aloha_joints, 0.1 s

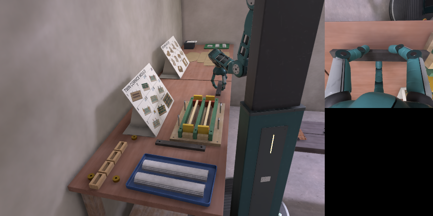R joints -17 7 92 -37 -83 -112, 450 44 63, 0 0 -100, -63 78 0, 47, tips 0 -35 153, 31 18 152, -21 12 155. Torso joints 829. Base. Camera -958 499 701, 88 -3 -47, -8 -99 -8
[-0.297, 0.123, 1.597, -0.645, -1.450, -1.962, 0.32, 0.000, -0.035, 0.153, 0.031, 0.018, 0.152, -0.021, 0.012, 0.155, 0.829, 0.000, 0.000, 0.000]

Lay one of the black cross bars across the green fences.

[-0.359, 0.041, 1.763, -0.608, -1.452, -2.101, 0.22, 0.000, -0.033, 0.153, 0.028, 0.016, 0.151, -0.010, 0.006, 0.150, 0.829, 0.000, 0.000, 0.000]
